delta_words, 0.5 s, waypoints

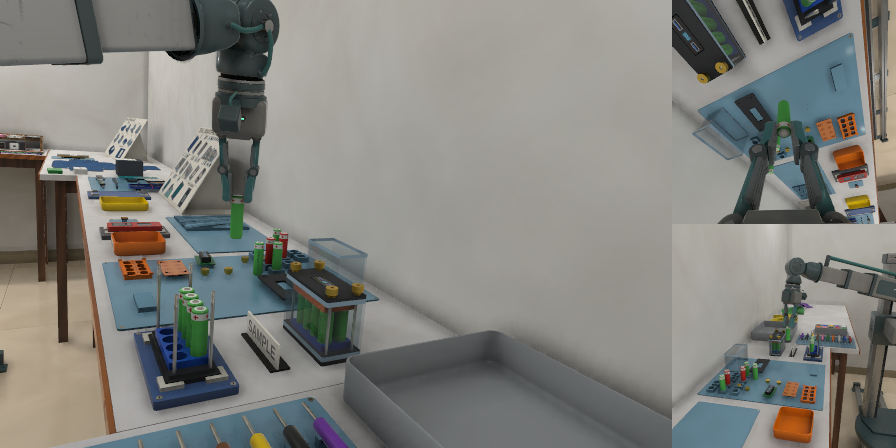R -137 95 682, -2 98 18, -99 0 -10, 17. Base. Camera 1086, 2 19 98, 100 -9 0

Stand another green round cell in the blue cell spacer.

R left 42 up 15 near 127 ccw 21 close 6 B500500500
